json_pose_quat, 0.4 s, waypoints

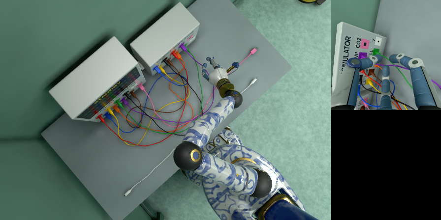R 553 -229 125, 76 -29 -59, -53 24 -81, 20, tips 0 -18 146, 15 9 145, -16 9 145. Base. Camera 454 125 1274, 6 -5 -100, -66 -75 0
{"arm": {"position": [0.553, -0.229, 0.125], "rotation": [0.263, -0.491, 0.743, -0.372], "gripper": 0.020, "thumb": [0.000, -0.018, 0.146], "index": [0.015, 0.009, 0.145], "middle": [-0.016, 0.009, 0.145]}, "base": [0.000, 0.000, 0.000]}

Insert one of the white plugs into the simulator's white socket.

{"arm": {"position": [0.479, -0.277, 0.104], "rotation": [0.170, -0.317, 0.832, -0.423], "gripper": 0.025, "thumb": [0.000, -0.021, 0.147], "index": [0.018, 0.011, 0.146], "middle": [-0.018, 0.010, 0.146]}}
